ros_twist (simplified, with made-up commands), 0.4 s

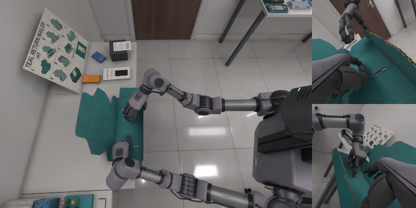R 685 -12 872, 4 31 -95, 35 88 31, 96, tips 15 -10 123, 26 105 124, 5 106 126, -16 106 122, -39 99 105. L 689 166 799, 7 -16 -98, -38 91 -18, 0, tips 33 -78 94, 26 -110 121, 5 -40 64, -11 -37 59, -27 -36 55. Base. Camera 528 241 1667, 9 -39 -91, -95 -30 3

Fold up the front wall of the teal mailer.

right_twist: {linear: {x: 0.004, y: -0.008, z: -0.053}, angular: {x: -0.16, y: 0.09, z: 0.03}}
right_gripper: {position: 0.096}
right_thumb: {thumb_x: 0.000, thumb_y: 0.000, thumb_z: 0.000}
right_index: {index_x: 0.000, index_y: 0.000, index_z: 0.000}
right_middle: {middle_x: 0.000, middle_y: 0.000, middle_z: 0.000}
right_ring: {ring_x: 0.000, ring_y: 0.000, ring_z: 0.000}
right_little: {little_x: 0.000, little_y: 0.000, little_z: 0.000}
left_twist: {linear: {x: 0.000, y: 0.000, z: 0.000}, angular: {x: 0.00, y: 0.00, z: 0.00}}
left_gripper: {position: 0.000}
left_thumb: {thumb_x: 0.000, thumb_y: 0.000, thumb_z: 0.000}
left_index: {index_x: 0.000, index_y: 0.000, index_z: 0.000}
left_middle: {middle_x: 0.000, middle_y: 0.000, middle_z: 0.000}
left_ring: {ring_x: 0.000, ring_y: 0.000, ring_z: 0.000}
left_little: {little_x: 0.000, little_y: 0.000, little_z: 0.000}
cmd_vel: {linear: {x: 0.000, y: 0.000}, angular: {z: 0.000}}
